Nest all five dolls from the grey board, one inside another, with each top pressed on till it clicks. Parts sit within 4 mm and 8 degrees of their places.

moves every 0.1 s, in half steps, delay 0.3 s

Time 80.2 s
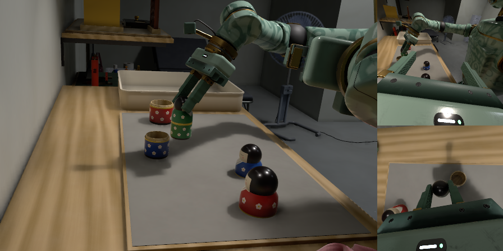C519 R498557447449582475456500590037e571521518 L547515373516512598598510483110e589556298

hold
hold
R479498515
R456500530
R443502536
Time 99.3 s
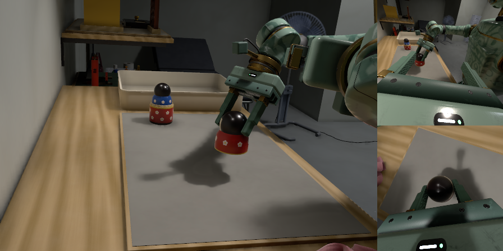C519 R526563435460581457427500568057e576529525 L547515373516512598598510483110e589556298

R469472601500528500500
R467472600500528500500
R467472600500530500500
R468472602502530501500
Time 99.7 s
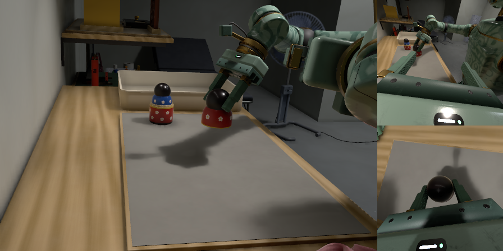C519 R517557459451581468445500584057e584525535 L547515373516512598598510483110e589556298

R468474602502530501500
R467476600500528500500
R467478600500528500500
R471482597500528500500
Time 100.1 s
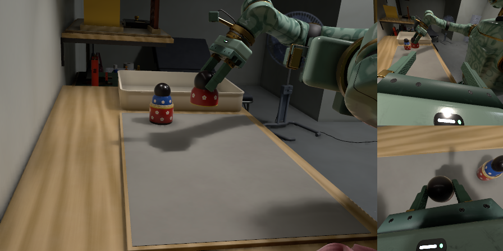C519 R510551481445581479464500593057e591521541 L547515373516512598598510483110e589556298

R478490575500522500500
R485498552500514500500
R492500525502508501500
hold
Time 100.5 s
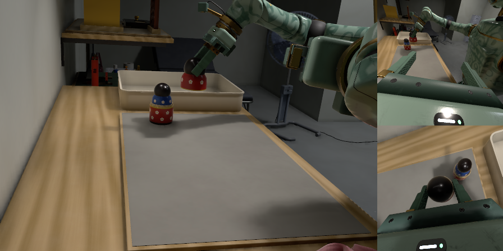C519 R503547502442581490484500599057e595519544 L547515373516512598598510483110e589556298

hold
hold
R479500515
R452502532
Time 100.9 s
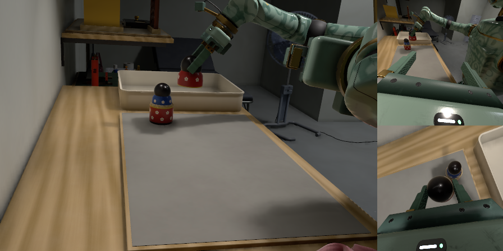C519 R502547507442581494489500599057e595519545 L547515373516512598598510483110e589556298

R431502544
R421504548
R436514540
R460528527
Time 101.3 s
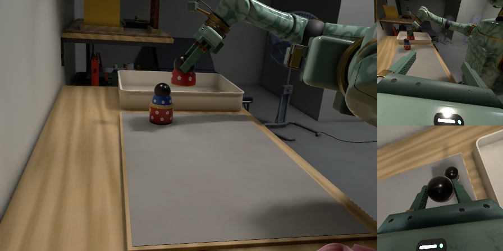C519 R495548511442581493488500599057e593519543 L547515373516512598598510483110e589556298

R480540514
R494546506
R499548502
R500546500
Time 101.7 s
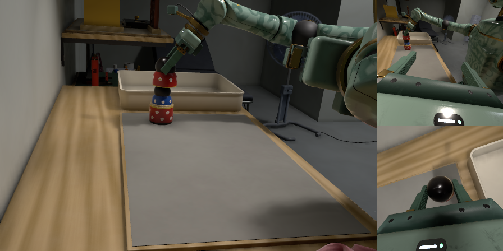C519 R484552518442581494489500599057e585519536 L547515373516512598598510483110e589556298

R501536498
R503526499
R502520501
R502518501
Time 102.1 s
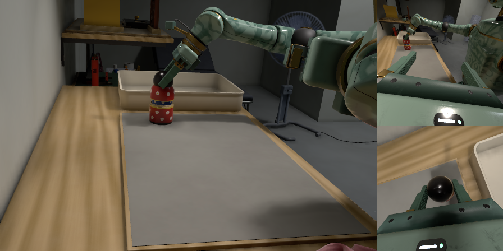C519 R483563519442581494489499599057e585525536 L547515373516512598598510483110e589556298

R500520500
R502526501
R503526499498500496500
hold
